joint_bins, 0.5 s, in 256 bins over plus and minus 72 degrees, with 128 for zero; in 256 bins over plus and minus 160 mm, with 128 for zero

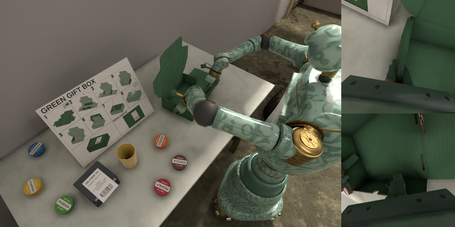R joints 81 41 -90 100 -117 65 45, 507 -103 950, 18 41 -89, -2 -91 -42, 0. L joints 106 13 -129 86 -129 55 75, 595 82 938, 51 -1 -86, -1 -100 0, 10. Torso joints 364. Base. Camera 244 724 1835, 32 -53 -79, -86 -50 -1

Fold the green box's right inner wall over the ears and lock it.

139 140 135 113 155 141 91 0 128 128 128 128 128 128 128 0 128 128 128 128
